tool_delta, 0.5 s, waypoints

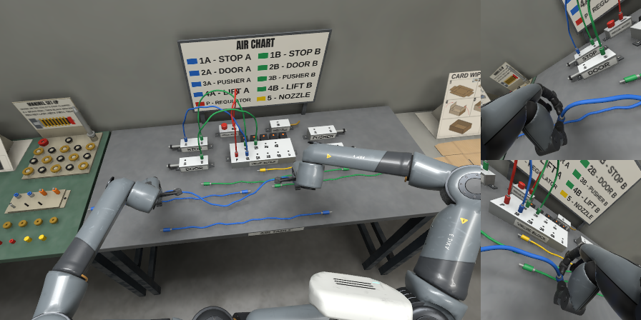R 185 785 537, 3 100 3, 14 -3 99, 1, tips 17 34 107, 25 57 109, 6 45 63, -14 43 56. L -313 782 477, -3 100 6, 42 6 -91, 1, tips 15 -34 107, 25 -57 109, 6 -45 63, -14 -43 57. Base. Camera 854, -2 77 64, 100 3 0

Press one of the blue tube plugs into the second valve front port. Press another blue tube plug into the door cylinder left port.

R566558467486541540499t503512494i499487492m500500500r500499501 L546430472510541465499t506484492i499516488m500500500r500500500 B500500500
